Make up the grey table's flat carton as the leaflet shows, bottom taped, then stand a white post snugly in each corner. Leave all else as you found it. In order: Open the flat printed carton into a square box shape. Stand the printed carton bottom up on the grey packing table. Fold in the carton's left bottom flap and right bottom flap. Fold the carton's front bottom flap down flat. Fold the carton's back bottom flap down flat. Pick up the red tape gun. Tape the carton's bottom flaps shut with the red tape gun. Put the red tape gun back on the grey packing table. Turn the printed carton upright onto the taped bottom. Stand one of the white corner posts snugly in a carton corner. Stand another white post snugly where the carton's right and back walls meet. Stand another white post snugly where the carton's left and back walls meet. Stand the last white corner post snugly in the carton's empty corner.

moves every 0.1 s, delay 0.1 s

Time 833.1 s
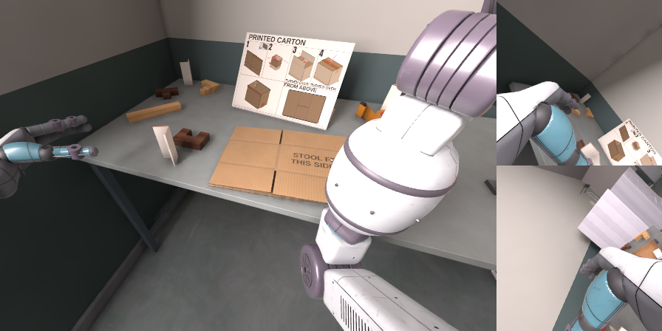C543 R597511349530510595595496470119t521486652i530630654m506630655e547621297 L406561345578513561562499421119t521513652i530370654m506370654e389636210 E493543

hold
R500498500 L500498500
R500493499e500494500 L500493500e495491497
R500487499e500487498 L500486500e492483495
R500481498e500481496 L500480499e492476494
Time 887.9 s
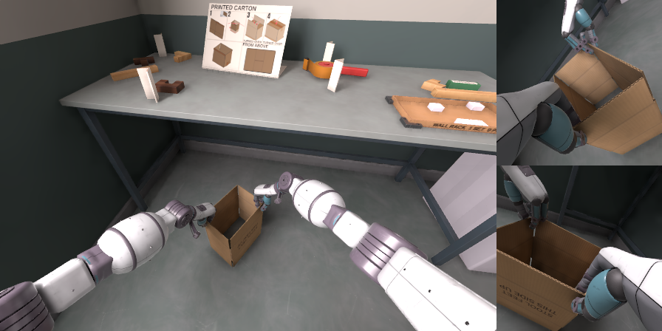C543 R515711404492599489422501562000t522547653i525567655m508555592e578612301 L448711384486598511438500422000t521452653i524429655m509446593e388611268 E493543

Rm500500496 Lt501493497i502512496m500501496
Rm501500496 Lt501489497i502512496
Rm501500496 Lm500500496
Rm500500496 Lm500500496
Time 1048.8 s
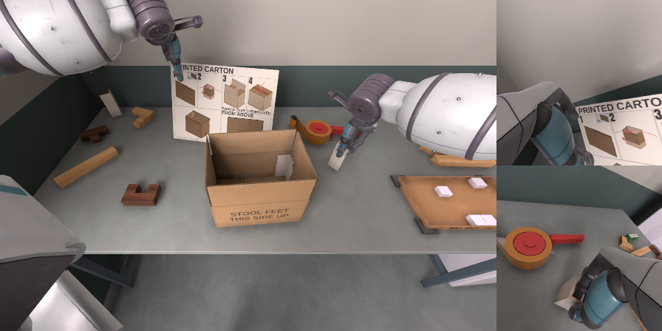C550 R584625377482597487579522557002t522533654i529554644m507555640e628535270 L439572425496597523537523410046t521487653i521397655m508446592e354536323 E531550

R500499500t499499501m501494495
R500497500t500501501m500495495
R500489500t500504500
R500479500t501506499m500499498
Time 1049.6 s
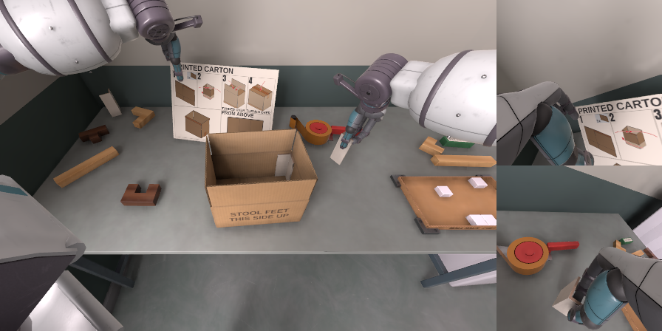C550 R584611377482598487579522557000t522529655i529549642m507549633e629527268 L439572424496597523537523410046t521487653i521397655m508446592e354536323 E531550

R499445500e499473497
R500443500e499473496
R500445500e497472497
R499445500e496472497
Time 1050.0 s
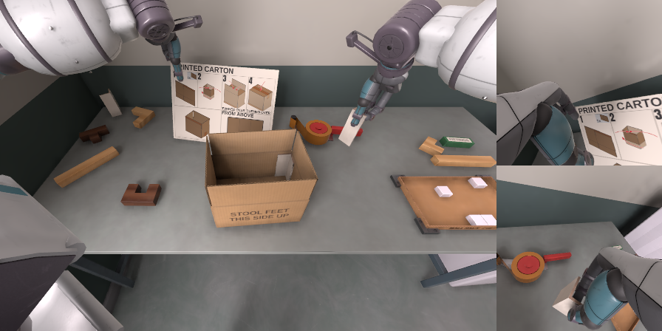C550 R584587376482598487579522557000t522529655i529549642m507549633e629516266 L439572424496597523537523410046t521487653i521397655m508446592e354536323 E531550

R494450497499499500500e496475497
R488459494499496500500e497482497
R477471491500493500500e497485498
R467479487500490500500
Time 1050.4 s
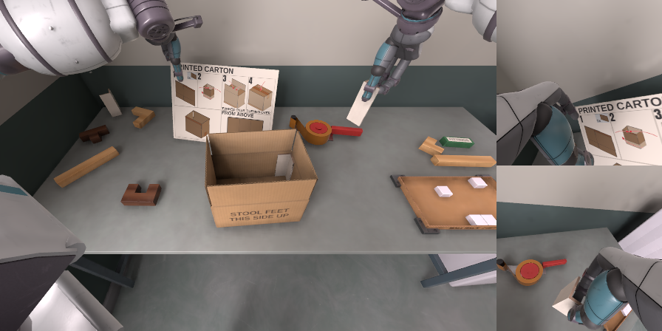C550 R582567375482597486577522559000t522529655i529549642m507549633e627506265 L439572424496597523537522410046t521487653i521397655m508446592e354536323 E531550

R457490483500487500500
R451499480499485500500
R448501479499484501500e496498504
R448500479499484501500e495495504
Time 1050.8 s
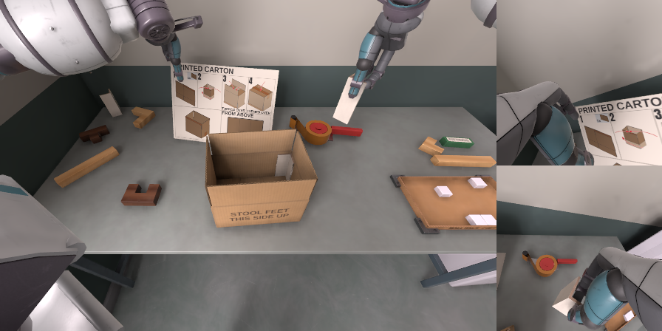C550 R565561369485598484566522572000t522529655i529549642m507549633e626503266 L439572425496597523537523410046t521487653i521397655m508446592e354536324 E531550

R449500478500484500500e493497507
R449501478500484500500e491497509
R448501478499484501500e489497511
R448501479499484501500e488497512
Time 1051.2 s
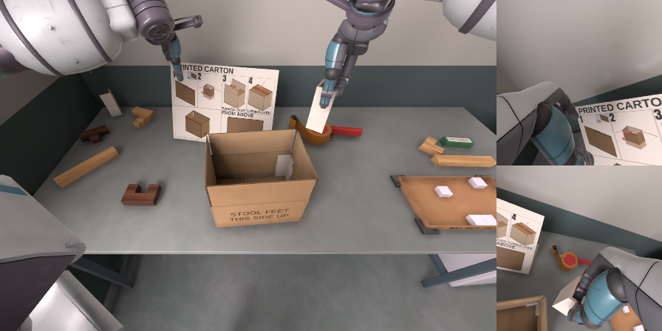C550 R544561359490598481548521585000t522529655i529549642m507549633e623501268 L439572425496597523537523410046t521487653i521397655m508446592e354536323 E531550

R448499479500484501500
R448500479500484501500
R449501478499484501500
R449501478499484500500e480499518
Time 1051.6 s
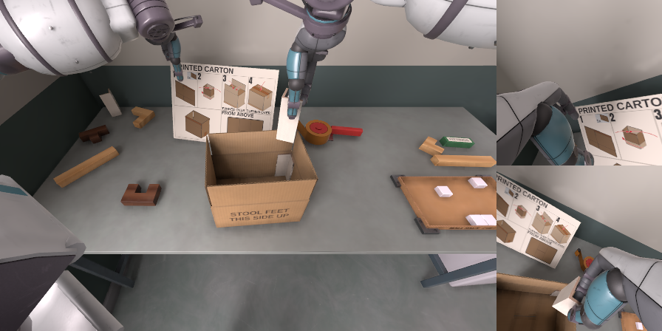C550 R522561350494598479526522594000t522529655i529549642m507549633e617500274 L439572424496597523537523410046t521487653i521397655m508446592e354536323 E531550

R448501478500484500500e477495518
R448500479500484501500e477497518
R448500478499484501500e476500519
R452501480499485501500e476500518
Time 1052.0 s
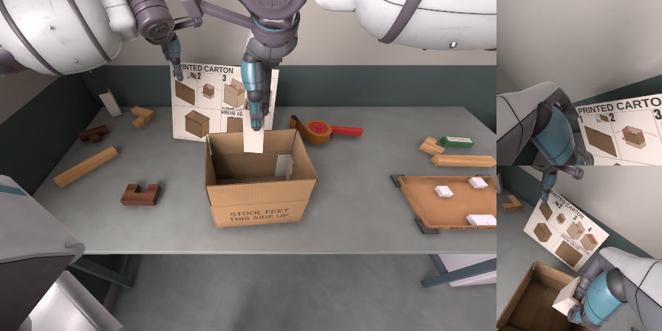C550 R501561341500598478504522597000t522529655i529549642m507549633e608498282 L439571424496597523537523410046t521487653i521397655m508446592e354536323 E531550

R469500487500491500500e483499512
hold
R500501500500500501500
R503501501
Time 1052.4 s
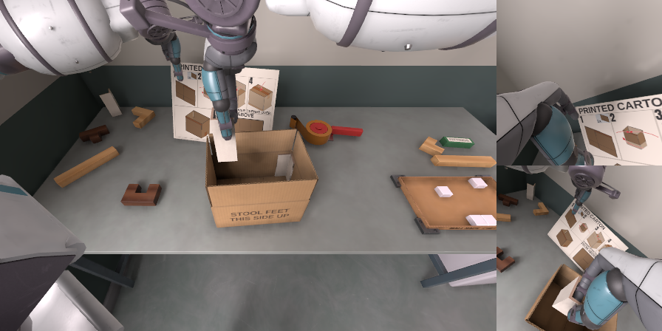C550 R488562335503597478490522597000t522529655i529549642m507549633e600498287 L439572425496597523537523410046t521487653i521397655m508446592e355536323 E531550

R501503500
R499521499500499500500
R497541498501499500500
R497553498501499501500e501526507
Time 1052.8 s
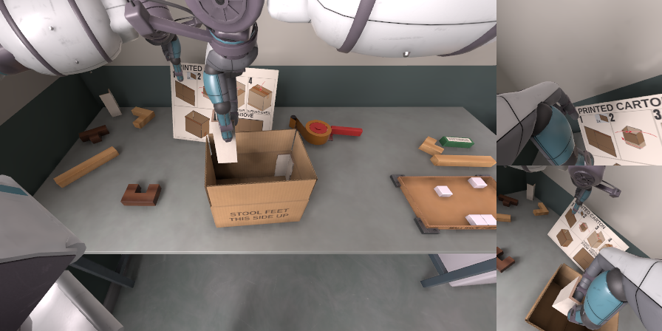C550 R488565335502598478490522597000t522529655i529549642m507549633e601500288 L439572425496597523537523410046t521487653i521397655m508446592e354536324 E531550

R497553499501499501500
R497553497
R497553496501500500500
R497552495e497529507
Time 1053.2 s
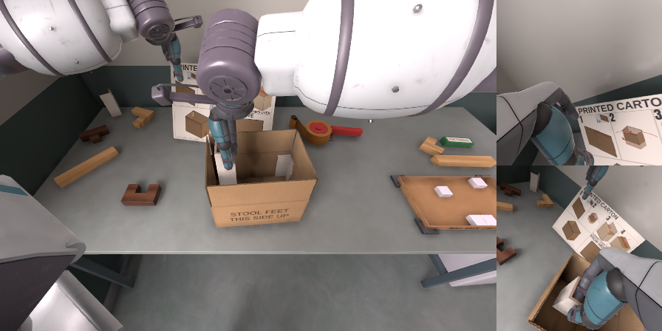C550 R486587334502598479488521597000t522529655i529549642m507549633e600512291 L439572425496597523537523410046t521487653i521397655m508446592e354536323 E531550

R496552494501499501500e496528506
R496549494e497528505
R497545494e495528505
R498535496
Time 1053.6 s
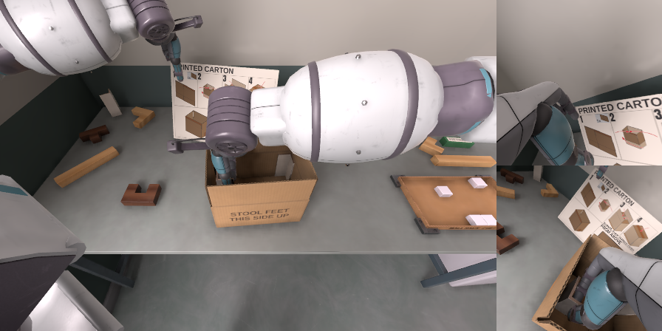C550 R485609332502598480487520597000t522529655i529549642m507549633e599525294 L439572424496597523537523410046t521487653i521397655m508446592e354536323 E531550

R498527497
R498519499
R499515499
R500508499
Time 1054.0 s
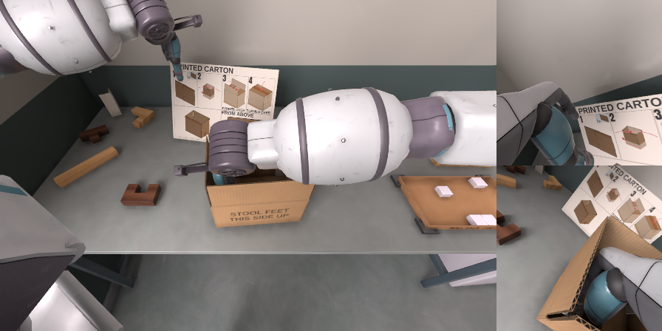C550 R484621330501598480487520597000t522529655i529549642m507549633e598533295 L439571424496597523537523410046t521487653i521397655m508446592e354536323 E531550

hold
Rm500503504
Rt501506499m500504504
Rt499495499i500503502m499506505
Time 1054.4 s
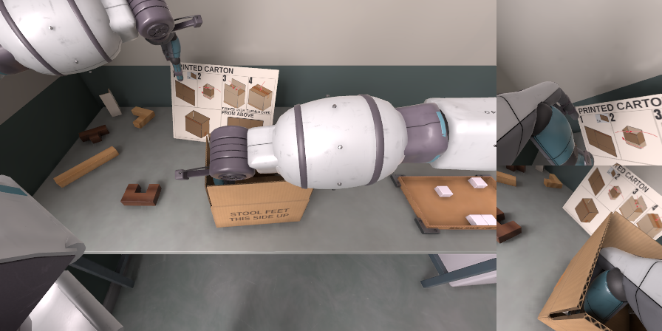C550 R484623330501598480487520597000t522529655i529549641m508550635e598534295 L439571424496597523537523410046t521487653i521397655m508446592e354536323 E531550

Rt499493500i499507504m499506505
Rt499490500m498506505
Rt500495500i499507504m499506505
Rt500501500i500504503m499506505
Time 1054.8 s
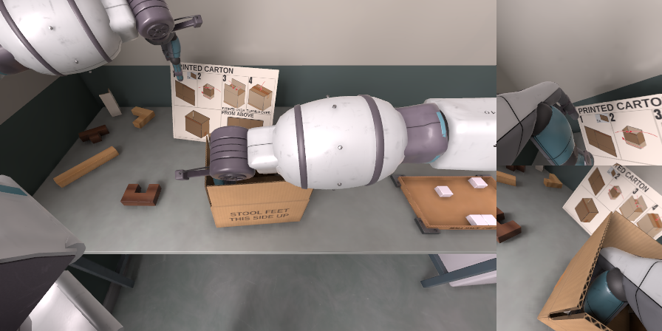C550 R484623330501598480487520597013t521523654i528555645m506557640e598534295 L439571424496597523537523410046t521487653i521397655m508446592e354536323 E531550

Rt500504500i500503502m499505504
Ri501503502m500504503
Rt500502500i501503502m500503503
Rt500502500
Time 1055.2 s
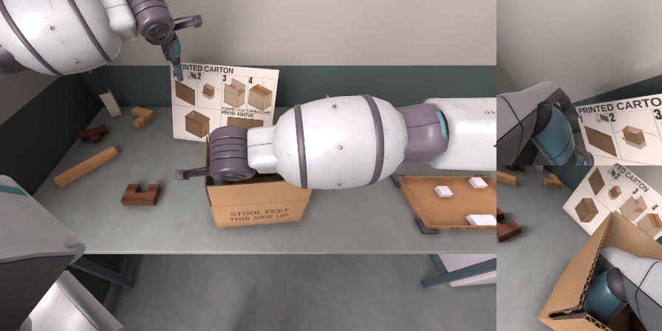C550 R484623330501598480487520597017t521524654i528559648m505564646e598534295 L439571424496597523537523410046t521487653i521397655m508446592e354536323 E531550

Ri501502501m501502502
Ri501502501m501502502
Ri500502501m501502502
Ri500501501m500502502
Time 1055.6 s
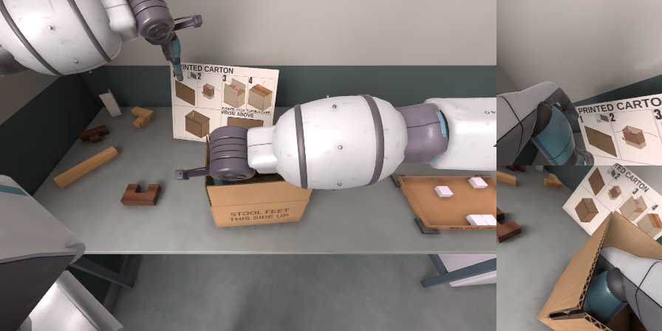C550 R484623330501598480487520597019t521526654i530563650m506567650e598534295 L439571424496597523537523410046t521487653i521397655m508446592e354536323 E531550

R500498500i500501501m500502502
R501489500i500501501
R501478501i500501501m500502502e501483499
R502474501499501500500i500502501
R502477502497503501500i500502501m500502502
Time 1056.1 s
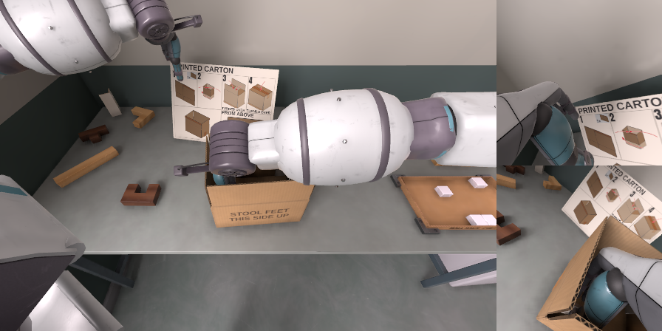C550 R484618330501598480487520597021t521526654i530565652m506569652e598531295 L438571424496597523537523410046t521487653i521397655m508446592e354536323 E531550

R502486506493506503500i500502501
R502495510490509505500t501501499m500501501
R503501512488510506500i500501501
R503503512487511506500i500501501e502511499
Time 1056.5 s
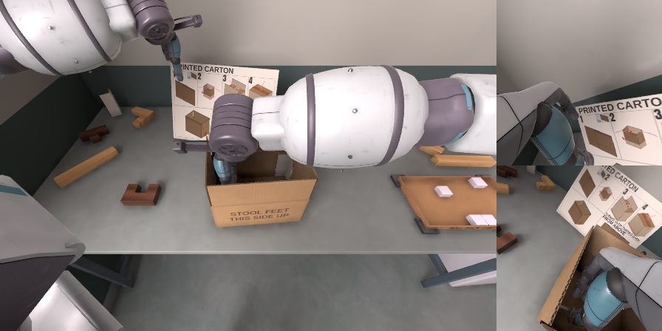C550 R484612332496596472494528596022t521526654i530567653m506571654e599529294 L439571424496597523537523410046t521487653i521397655m508446592e354536323 E531550

R503503512486511506500i500501501
R502504511486511506500i500502501
R502507510488511506500t500501500
R502510509490510505500
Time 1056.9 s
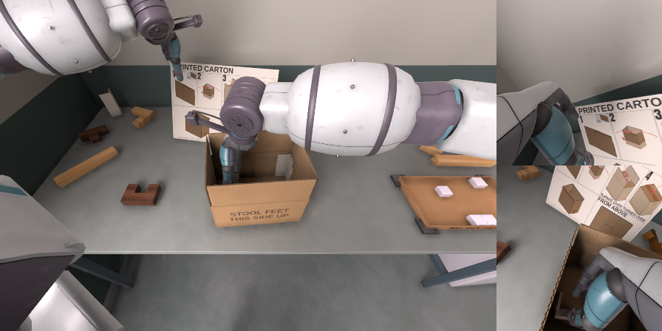C550 R485613336482588455506546588023t522527653i530568654m506571654e600535293 L439571424496597523537523410046t521487653i521397655m508446592e354536323 E531550

R501519506493506503500
R500527502497503501500e497517500
R498534499499501500500e497517500
R498534499e496517500
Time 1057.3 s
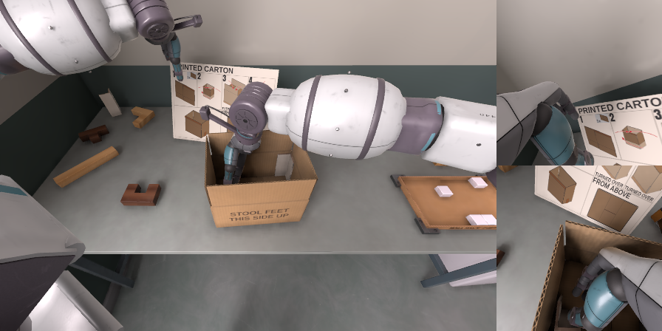C550 R485620338473581448511556582022t522528653i530569654m506571654e600543293 L439572424496597523537523410046t521487653i521397655m508446592e354536323 E531550

R498533497e497518500
R498525495e499514499
R498516490e501510498
R497506486e503503497
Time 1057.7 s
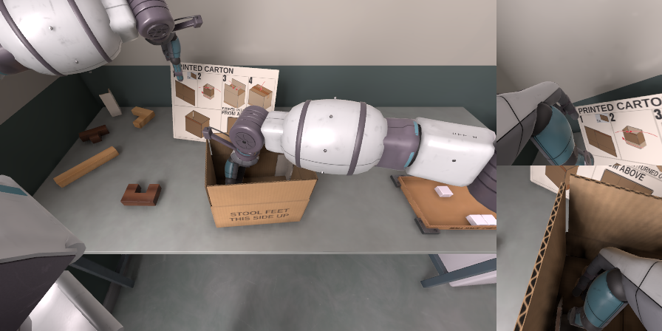C550 R484633337473581448512556582022t522528653i530569654m506571654e598550293 L439572424496597523537523410046t521487653i521397655m508446592e354536323 E531550

R497499484e503499498
R496495485e503496499
R497493486
R497493488
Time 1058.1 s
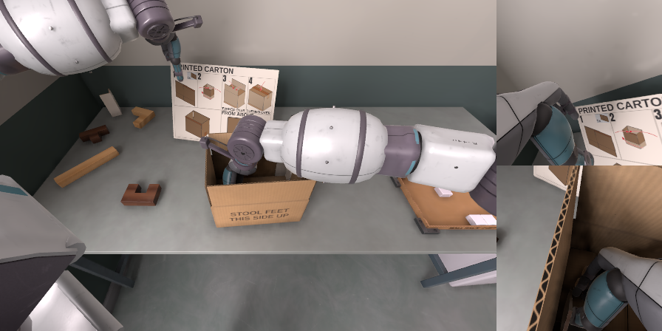C550 R483633331473581449512556582022t522528653i530569654m506571654e600550292 L439572424496597523537523410046t521487653i521397655m508446592e354536323 E531550

R498494489
R498495492
R497496495
R495497498t500498500
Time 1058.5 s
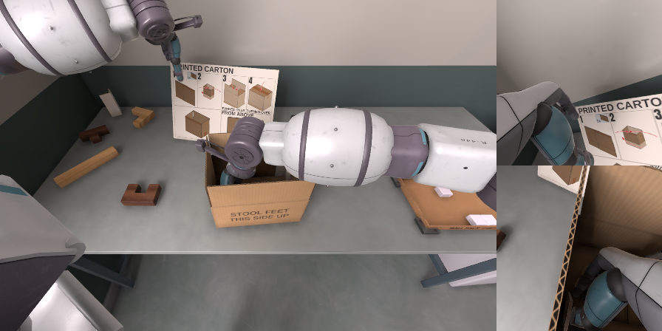C550 R482631327473581449512556582022t522528653i530569654m506571654e600549292 L439572424496597523537523410046t521487653i521397655m508446592e354536323 E531550

R494498500t499497500
R495498500
R497498500t499499500
Rt500501500
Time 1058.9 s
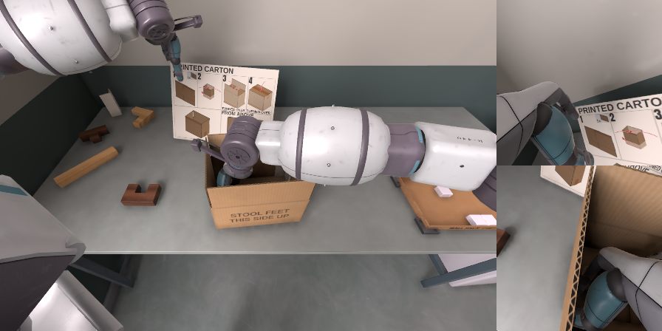C550 R480630326473581448512556582023t521527653i530569654m506571654e599549293 L439572424496597523537523410046t521487653i521397655m508446592e354536323 E531550

Rt501503500
Rt501504500
Rt501501500
Rt500499500
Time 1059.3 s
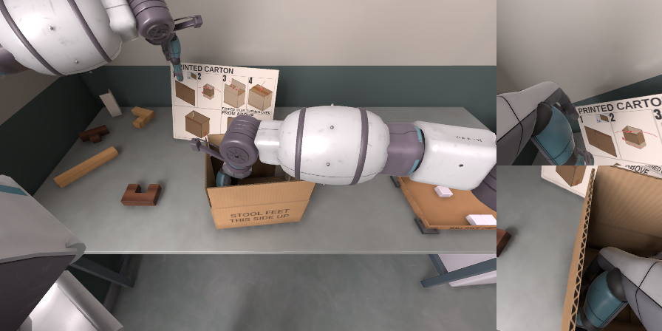C550 R479630326473581448512556582020t522530653i530569654m506571654e599549293 L439572424496597523537523410046t521487653i521397655m508446592e354536323 E531550

Lt500503500i501496500m500500505
Lt500511501i503487501m499496525
Rt500499500 Lt500520500i506483501m498470551
Lt500522498i507479498m498441552
Lm499432533
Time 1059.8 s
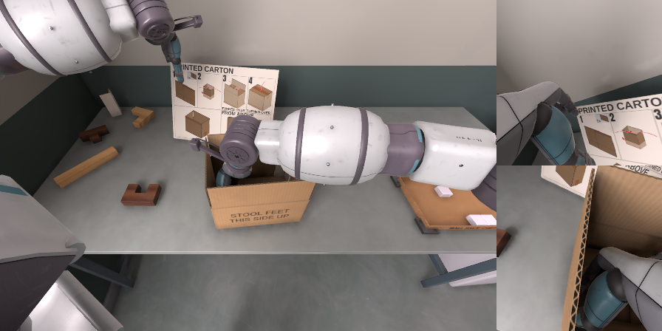C550 R480630326473581448512556582022t521528653i530569654m506571654e599549293 L439572424496597523537523410067t521499654i525384656m507440622e354536323 E531550

Lm500454510
Lt500503499m500478500
hold
hold
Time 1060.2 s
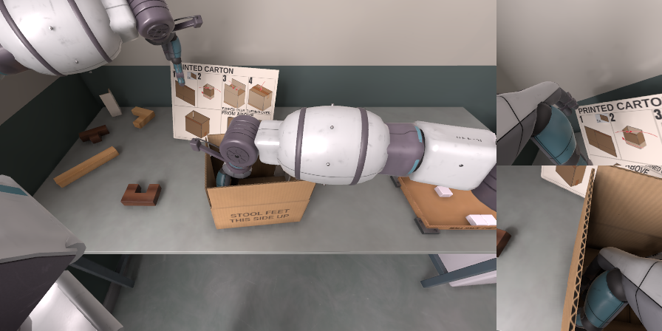C550 R480630326473581448512556582022t521528653i530569654m506571654e599549293 L439572424496597523537523410119t521513652i529370653m506372655e354536323 E531550

R504495504 Lt500492501i500507501m500504500
R507487509 Lt500488501i500511501m500508500
R508473510e505483499 Lt500487501i500512501m500511500
R506461507e506476499 Lt500489500i500511500m500511500
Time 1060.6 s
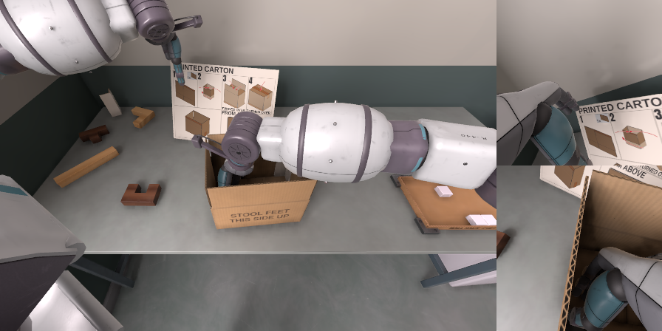C550 R481628328473581448512556582022t521528653i530569654m506571654e600547293 L439572424496597523537523410110t521506653i529378654m506374654e354536323 E531550

R504452505e506471499 Lt500489500i500510500m500511500
R504448504e504470499 Lt500489500i500511500m500510500
R504446504e504470498 Lt500489500i500510500m500510500
R504446505e503470498 Lt500489500i501511500m500511500
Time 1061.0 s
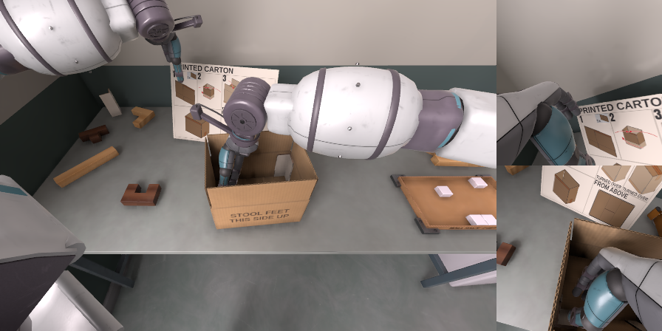C550 R483609331473581449512556582022t521528653i530569654m506571654e602536292 L439572424496597523537523410082t521492653i529392654m506388654e354536323 E531550

R505449505e503472497 L499501501t500489500i501511500m500511500
R508452504500499500500e505474495 L495502502t500490500i500511500m500511500
R514458503502498499500e508475492 L487504504498499500500t500491500i500511500m500511500
R522468501504496497500 L478508506497499499500t500492500i500505500m500511500
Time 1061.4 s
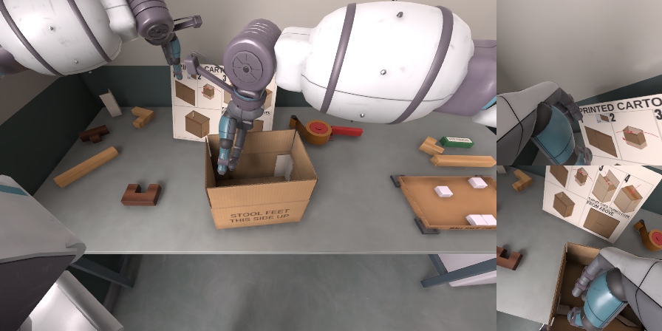C550 R486587333473582449512555582022t521528653i530569654m506571654e604524291 L438572425496597523537523410055t521479653i530406655m506402654e354535323 E531550

R531478499506495495500 L467510510496499498500t500499500i500505500m500504500
R539487498507494494500 L458513513495499498500t500498500m500504500
R543492497508493494500 L452514515495498498500t500498500i500502500
R545494497509492493500e529487472 L451513516494498498500t500498500i500501500m500501500
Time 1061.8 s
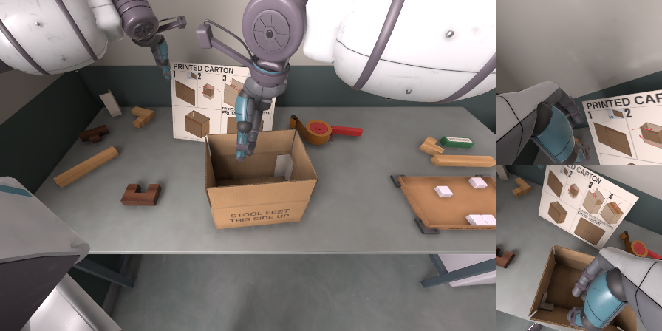C550 R498577333481587455509548587022t521528653i530569654m506571654e611517284 L425576428498599517538516409041t521473653i530413655m506411654e350534318 E531550

R546494496510492493500e530488469 L449509517494498498500t500500501m500501500
R547494496510492494500e529490467 L449506517494498498500t501500500m499500500
R547495496510492494500 L448504516495498498500t500494499i500503499m500502500
R548494496510492494500 L448501517495498498500t500498500i500499500m500501500
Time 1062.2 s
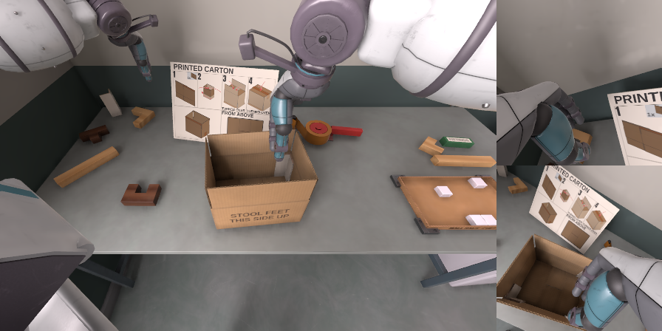C550 R518575332494594466502534594022t521528653i530569654m506571654e624512271 L404581435500600507541507409038t521472654i530414655m506413654e346531313 E531550

R548494496510492494500 L448500517494498499500i500499500
R548495496510492495500e530501456 L448501517494498499500
R548496496511492495500e529502453 L448501517494498498500
R547495496511493496500e528506451 L448502516495498498500
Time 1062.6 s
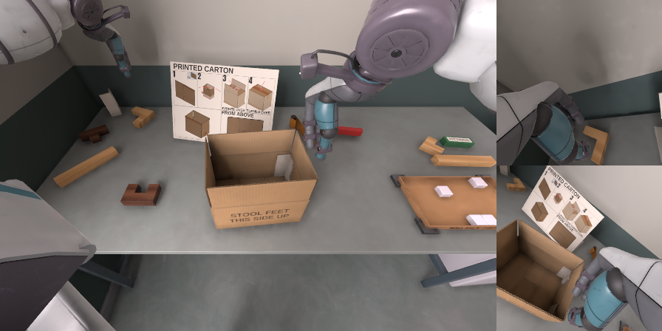C550 R538573331505598481493519598022t521528653i530569654m506571654e637512254 L383581442503600499544497410036t521470653i530414654m506414654e346531312 E531550

R545496495510493496500e526510451 L451508515495498498500
R543495495510493496500e522510452 L454514515495498499500
R541495496509494497500e519510453 L457521515496498499500
R538498497509494498500e516510454 L460530514496498499500
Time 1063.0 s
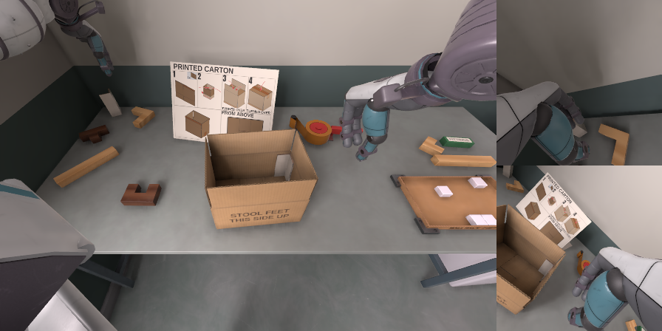C550 R558571330512599498483504599022t521528653i530569654m506571654e648515234 L362584448507599490546488412036t521470653i530414654m506414654e348533316 E531550

R536497498509494498500 L461534513496498499500
R535498496508494498500 L462538512496499499500
R535497496508495498500 L463538512497499499500
R533497497508495498500 L466536512497499500500
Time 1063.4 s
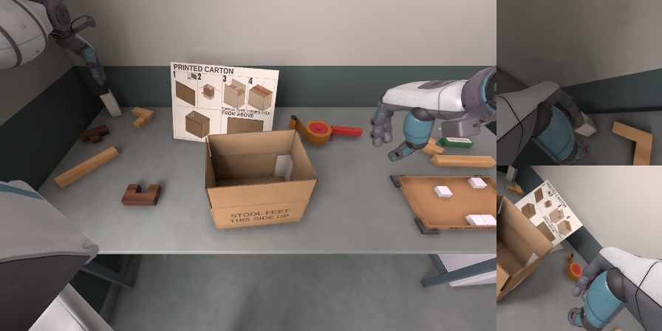C550 R574570329514598511475493596022t521528653i530569654m506571654e654520215 L345598453510598483547480414036t521470653i530414654m506414654e355538324 E531550

R521499498 L478523508498499501500
hold
hold
R499499500
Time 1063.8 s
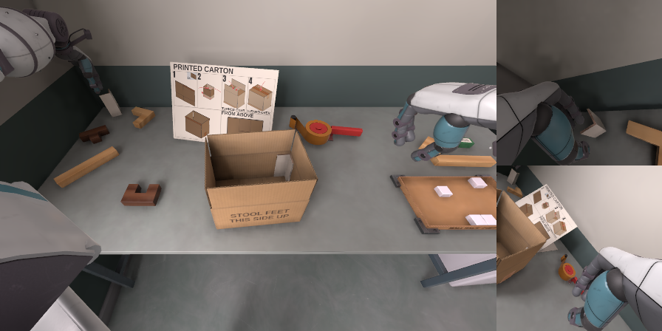C550 R583569329515597519470486594022t521528653i530569654m506571654e655524204 L336608455512597480548477415036t521470653i530414654m506414654e361542331 E531550

hold
hold
hold
L502499500
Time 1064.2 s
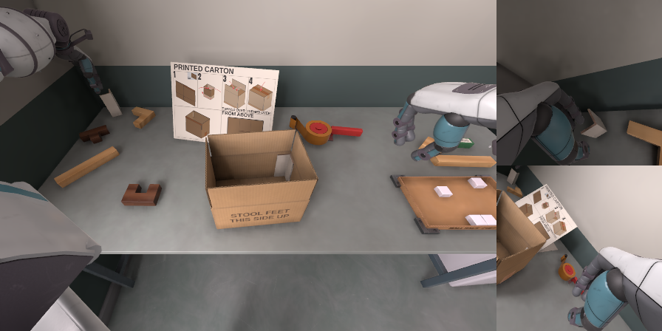C550 R583569329515597519470486595022t521528653i530569654m506571654e656524205 L336608456511597480548478415036t521470653i530414654m506414654e361542331 E531550

L501499500
hold
hold
hold
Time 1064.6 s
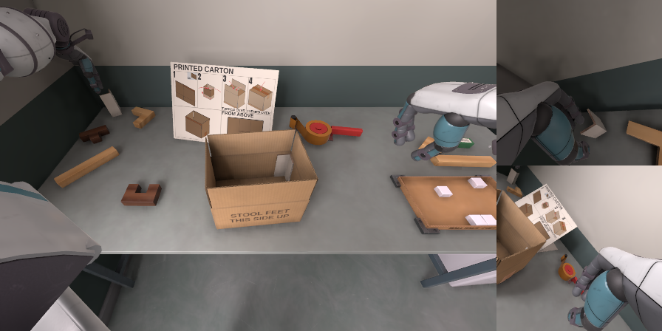C550 R583569329515597519471486595022t521528653i530569654m506571654e656523205 L336608456511597480548478415036t521470653i530414654m506414654e361542331 E531550

L499508504
L497516507
L498524506
L498526503e507506507
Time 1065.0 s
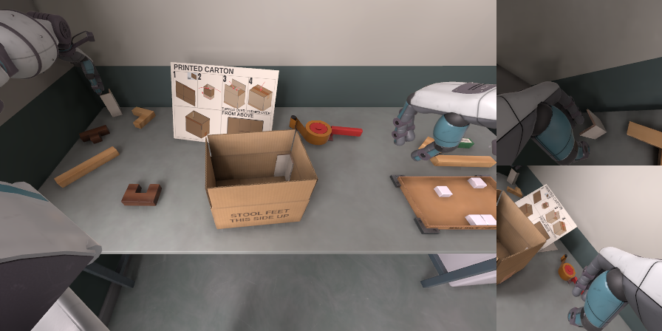C550 R583569329515597519471486595022t521528653i530569654m506571654e656524205 L336611457511597480548477415036t521470653i530414654m506414654e364544333 E531550

L499525502
L499519503
L501516505
L502512507
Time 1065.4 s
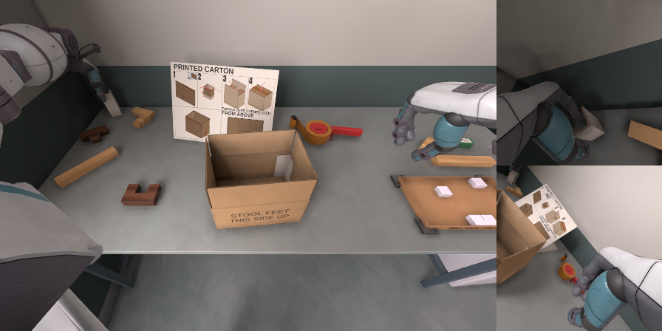C550 R583569329515597519471486595022t521528653i530569654m506571654e656524205 L335621458511597480548477415036t521470653i530414654m506414654e368547336 E531550

hold
L501502502
hold
hold
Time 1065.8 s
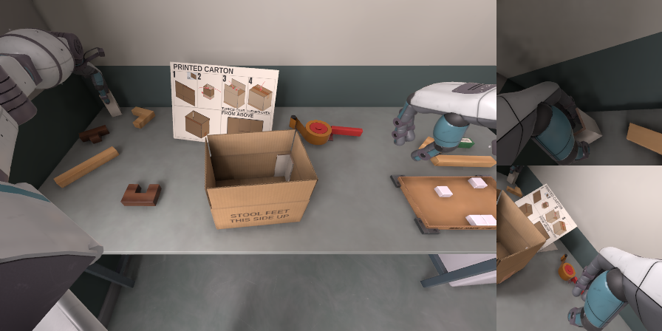C550 R583569329515597519471486595022t521528653i530569654m506571654e655523204 L336624460511597480548477415036t521470653i530414654m506414654e371549338 E531550

hold
hold
Lt500496500i501504501m499504501
Li502508498m500508497
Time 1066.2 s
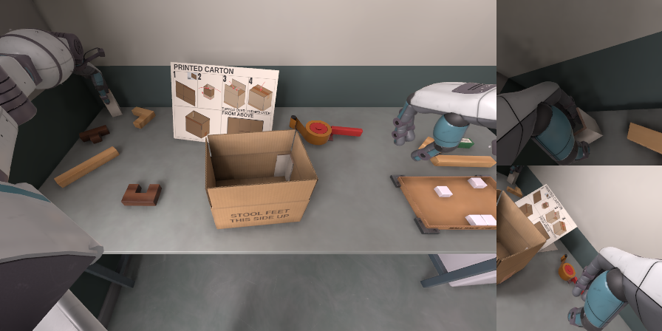C550 R583569329515597519470486595022t521528653i530569654m506571654e656524205 L336624460511597480548478415036t521470653i530414654m506414654e371549339 E531550

Li501508498m500508497
Li500508498m500508497
Li499508498m500507497
Li499508498m500507497
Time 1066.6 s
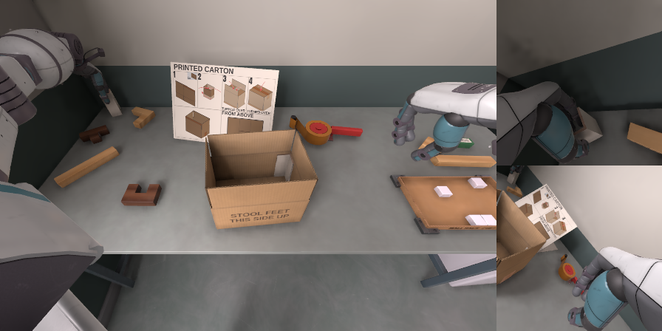C550 R583569329515597519471486595022t521528653i530569654m506571654e656524205 L336624460511597480548478415023t521466654i531423653m506423652e371549339 E531550

Li500508497m501507496
Li500507497m501507496
Li500507497m501507496
Li499507497m500507496
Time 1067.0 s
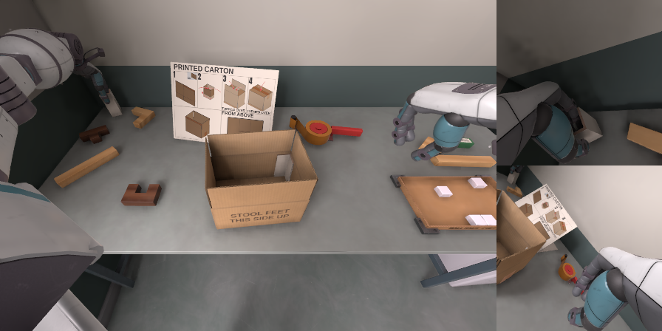C550 R583569329515597519471486595022t521528653i530569654m506571654e656523205 L336624460511597480548478415013t522466654i531433649m506432647e371549339 E531550

Li499507497m500506496
Li499507497m500506496
Li500507496m500506495
Li500507496m500506495
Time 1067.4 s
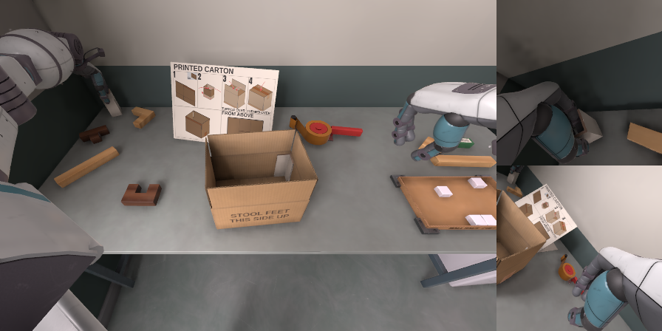C550 R583569329515597519471486595022t521528653i530569654m506571654e656523205 L336624460511597480548478415004t521466654i530442646m507441642e371549339 E531550

L499500500t500501500i500507496m501505496
L499500499t500502501i499506496m500505496
Lm500505496
hold
